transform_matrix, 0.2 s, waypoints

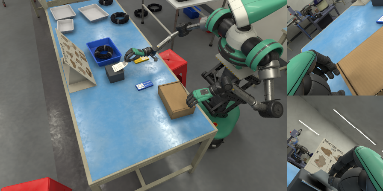R 735 -308 871, 84 0 -53, 53 0 84, 0, tips 15 42 124, 21 55 125, 4 53 125, -12 49 121, -27 51 110. L 519 212 890, 14 -14 -98, -95 26 -17, 31, tips 14 -24 125, 21 -70 126, 4 -70 125, -13 -70 122, -27 -72 109. Base. Camera 1086 756 1794, -27 -59 -76, -92 40 1
right matrix: -0.003 0.535 0.845 0.735 1.000 -0.001 0.004 -0.308 0.003 0.845 -0.535 0.871; gripper: 0.000; thumb: 0.015 0.042 0.124; index: 0.021 0.055 0.125; middle: 0.004 0.053 0.125; ring: -0.012 0.049 0.121; little: -0.027 0.051 0.110
left matrix: -0.279 -0.950 0.143 0.519 -0.956 0.260 -0.136 0.212 0.092 -0.175 -0.980 0.890; gripper: 0.031; thumb: 0.014 -0.024 0.125; index: 0.021 -0.070 0.126; middle: 0.004 -0.070 0.125; ring: -0.013 -0.070 0.122; little: -0.027 -0.072 0.109
base: 0.000 0.000 0.000

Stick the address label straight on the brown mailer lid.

right matrix: -0.004 0.536 0.844 0.726 1.000 -0.001 0.006 -0.309 0.004 0.844 -0.536 0.896; thumb: 0.015 0.049 0.122; index: 0.021 0.051 0.124; middle: 0.004 0.052 0.124
left matrix: -0.278 -0.950 0.143 0.519 -0.956 0.260 -0.136 0.212 0.092 -0.174 -0.980 0.890; thumb: 0.015 -0.024 0.124; middle: 0.004 -0.069 0.126; ring: -0.012 -0.070 0.121
